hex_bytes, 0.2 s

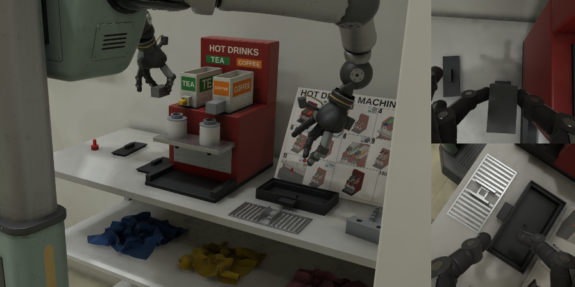R 244 424 1250, -41 91 4, -8 -8 99, 28, tips 0 -24 144, 23 102 129, 0 22 146, -23 103 129. L -161 325 1609, 25 89 37, 84 0 -54, 25, tips 0 22 144, 23 -78 145, 0 -21 146, -23 -79 145. Base. Camera 576, 0 30 95, 100 -2 0

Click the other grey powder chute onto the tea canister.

8078007FF800800800C5D8008008008008008008008008008008008006BB8DD5EB8067F17F0EA7800800800800800800800800800800800800800800800
